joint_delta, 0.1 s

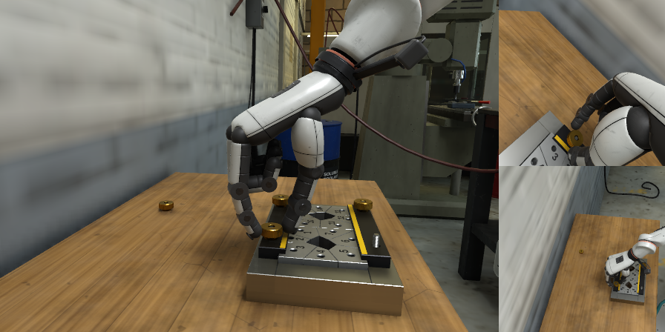R joints -14 -3 125 -3 22 -9, 571 150 76, 3 1 -100, 97 25 3, 14, tips 17 40 177, 32 88 179, 9 63 99, -14 58 88, -31 58 79. Torso joints 455. Base. Camera 520 618 243, 16 -97 -20, -99 -16 1

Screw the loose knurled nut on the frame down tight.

R500500500500500500487t488510500i510491500m500500500r500500499l500500500 B500500500
